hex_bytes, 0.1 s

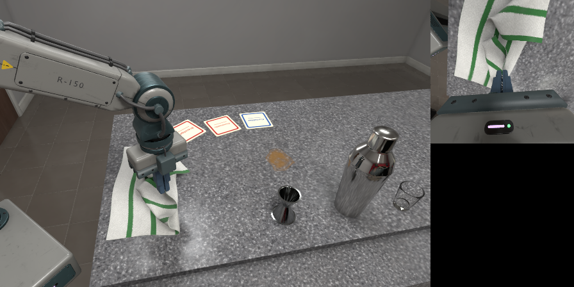R -104 460 417, 1 100 0, 80 -1 60, 2. Camera 518, 2 63 78, 100 -3 0

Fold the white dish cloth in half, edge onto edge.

7FC6F97FC7F77FF72BF85
